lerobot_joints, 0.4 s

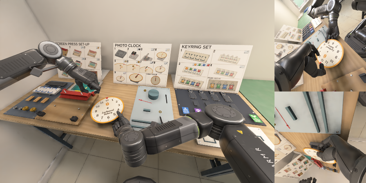R joints 86 4 -97 121 -161 80 82, 420 169 857, 76 65 5, 4 3 -100, 0, tips 15 41 124, 24 54 125, 6 54 126, -10 43 56, -22 42 51. L joints 125 67 -106 91 135 -81 -67, 468 310 939, 0 -3 -100, -1 100 -3, 19, tips 17 -23 106, 17 -70 108, 6 -43 74, -10 -40 66, -21 -40 59. Torso joints 169. Base. Head 10 32. Camera 175 18 1255, 72 14 -68, 17 -99 -3
{"right_j1.pos": 86.4, "right_j2.pos": 4.2, "right_j3.pos": -97.1, "right_j4.pos": 121.1, "right_j5.pos": -161.3, "right_j6.pos": 80.1, "right_j7.pos": 82.4, "right_grip.pos": 0, "right_thumb_x.pos": 15.2, "right_thumb_y.pos": 40.8, "right_thumb_z.pos": 123.8, "right_index_x.pos": 24.3, "right_index_y.pos": 53.5, "right_index_z.pos": 125.3, "right_middle_x.pos": 6.1, "right_middle_y.pos": 53.7, "right_middle_z.pos": 125.7, "right_ring_x.pos": -10.4, "right_ring_y.pos": 43.1, "right_ring_z.pos": 56.1, "right_little_x.pos": -21.9, "right_little_y.pos": 41.9, "right_little_z.pos": 50.8, "left_j1.pos": 124.9, "left_j2.pos": 67.1, "left_j3.pos": -105.6, "left_j4.pos": 90.8, "left_j5.pos": 134.9, "left_j6.pos": -81.3, "left_j7.pos": -67.3, "left_grip.pos": 19, "left_thumb_x.pos": 17.2, "left_thumb_y.pos": -23.4, "left_thumb_z.pos": 105.9, "left_index_x.pos": 17.1, "left_index_y.pos": -70.3, "left_index_z.pos": 107.5, "left_middle_x.pos": 6.3, "left_middle_y.pos": -43.5, "left_middle_z.pos": 74.5, "left_ring_x.pos": -9.9, "left_ring_y.pos": -40.4, "left_ring_z.pos": 65.9, "left_little_x.pos": -21.1, "left_little_y.pos": -39.5, "left_little_z.pos": 59.1, "t1.pos": 169.2, "forward.pos": 0.0, "left.pos": 0.0, "turn_left.pos": 0.0, "pan.pos": 9.9, "tilt.pos": 32.0}

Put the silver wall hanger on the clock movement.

{"right_j1.pos": 86.8, "right_j2.pos": 3.7, "right_j3.pos": -97.8, "right_j4.pos": 121.4, "right_j5.pos": -161.6, "right_j6.pos": 80.4, "right_j7.pos": 83.4, "right_grip.pos": 0, "right_thumb_x.pos": 16.5, "right_thumb_y.pos": 62.7, "right_thumb_z.pos": 114.0, "right_index_x.pos": 21.5, "right_index_y.pos": 45.3, "right_index_z.pos": 122.0, "right_middle_x.pos": 5.3, "right_middle_y.pos": 42.0, "right_middle_z.pos": 119.9, "right_ring_x.pos": -10.6, "right_ring_y.pos": 43.4, "right_ring_z.pos": 56.0, "right_little_x.pos": -21.4, "right_little_y.pos": 41.3, "right_little_z.pos": 50.8, "left_j1.pos": 125.0, "left_j2.pos": 67.1, "left_j3.pos": -105.5, "left_j4.pos": 90.9, "left_j5.pos": 135.0, "left_j6.pos": -81.4, "left_j7.pos": -67.2, "left_grip.pos": 19, "left_thumb_x.pos": 17.1, "left_thumb_y.pos": -23.4, "left_thumb_z.pos": 105.8, "left_index_x.pos": 17.4, "left_index_y.pos": -70.4, "left_index_z.pos": 107.2, "left_middle_x.pos": 6.4, "left_middle_y.pos": -43.5, "left_middle_z.pos": 74.6, "left_ring_x.pos": -9.9, "left_ring_y.pos": -40.4, "left_ring_z.pos": 65.5, "left_little_x.pos": -21.6, "left_little_y.pos": -39.6, "left_little_z.pos": 58.5, "t1.pos": 168.5, "forward.pos": 0.0, "left.pos": 0.0, "turn_left.pos": 0.0, "pan.pos": 9.8, "tilt.pos": 32.0}
